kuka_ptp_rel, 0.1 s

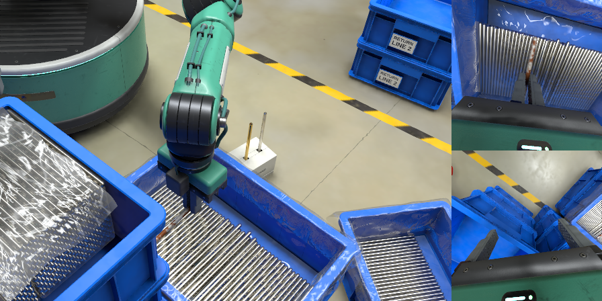R joints 82 16 -83 91 -97 95 -105, 577 11 466, 0 0 -100, 0 100 0, 110. L joints 44 29 -30 67 40 -99 -33, 693 366 282, 0 1 -100, 72 69 1, 7. Torso joints 135. Camera 1187 323 977, -66 12 -74, 12 99 6

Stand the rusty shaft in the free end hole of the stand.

L: PTP_REL {A1 -0.78, A2 1.59, A3 -0.66, A4 3.84, A5 0.20, A6 -1.66, A7 -1.38}
L: GRIP(0.1)
